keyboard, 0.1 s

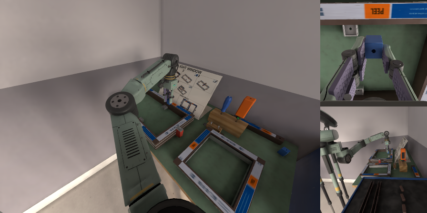R 57 397 590, 1 100 -2, 64 -2 -77, 24. Base. Camera 506, 0 61 79, 100 0 0

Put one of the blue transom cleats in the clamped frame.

> a8 f4 w12 x24
